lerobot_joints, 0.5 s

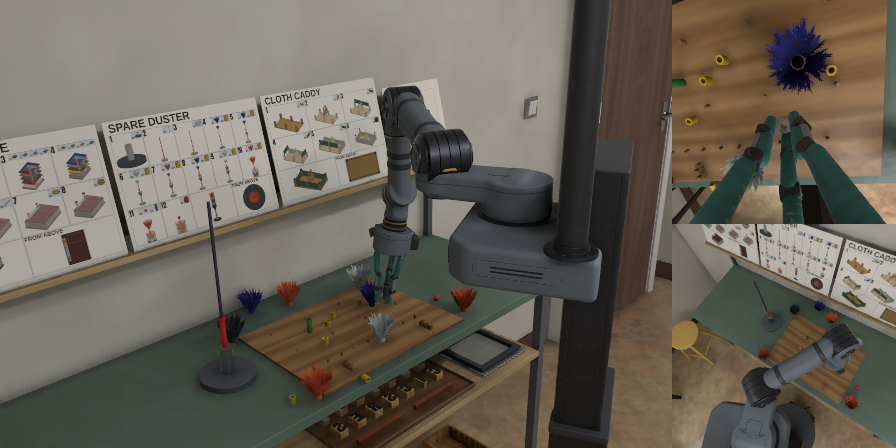R joints 3 52 72 108 80 10 33, 437 -242 76, 12 10 -99, 12 -99 -8, 21. Torso joints 986. Base. Camera -136 1270 888, 40 -85 -35, -91 -41 -4
{"j1.pos": 2.9, "j2.pos": 52.2, "j3.pos": 71.7, "j4.pos": 107.7, "j5.pos": 80.5, "j6.pos": 10.5, "j7.pos": 32.8, "grip.pos": 17, "t1.pos": 986.0, "forward.pos": 0.0, "left.pos": 0.0, "turn_left.pos": 0.0}

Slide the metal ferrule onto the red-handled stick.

{"j1.pos": 26.2, "j2.pos": 9.0, "j3.pos": 52.3, "j4.pos": 121.9, "j5.pos": 63.9, "j6.pos": 12.4, "j7.pos": 68.5, "grip.pos": 15, "t1.pos": 986.0, "forward.pos": 0.1, "left.pos": 0.0, "turn_left.pos": 0.0}
